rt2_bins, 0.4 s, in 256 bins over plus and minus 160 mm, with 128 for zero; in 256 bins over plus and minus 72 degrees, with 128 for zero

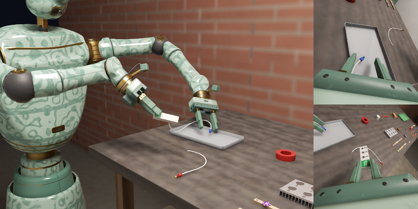R 612 84 147, 70 29 -65, 68 -53 50, 24. L 636 364 35, 56 -50 -66, -48 -85 24, 54. Camera 1296 -704 436, -64 73 -24, 76 65 -1

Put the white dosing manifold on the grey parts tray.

0 128 128 128 128 128 128 255 128 125 137 137 121 118 80
